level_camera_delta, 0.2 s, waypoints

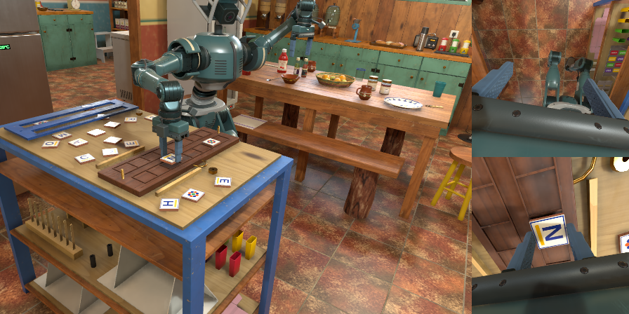R -174 491 1000, 1 100 0, 84 -1 -54, 49. L 315 247 1659, 0 100 0, -73 0 -68, 110. Base. Camera 557, 3 43 90, 100 -7 0

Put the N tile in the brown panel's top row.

R499505499500500501491 B500500500
